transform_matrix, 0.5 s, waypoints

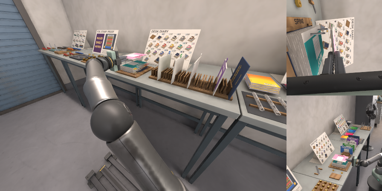R 697 156 106, 73 -69 0, 0 0 100, 3. Base. Head -9 34. Camera 20 137 255, 82 -12 -56, -15 -99 0
matrix: 0.689 0.001 0.725 0.697 0.725 0.002 -0.689 0.156 -0.002 1.000 0.001 0.106; gripper: 0.003
base: 0.000 0.000 0.000
head: -0.151 0.594

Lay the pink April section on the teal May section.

matrix: 0.688 -0.001 0.726 0.698 0.726 0.000 -0.688 0.156 0.000 1.000 0.001 0.098; gripper: 0.000
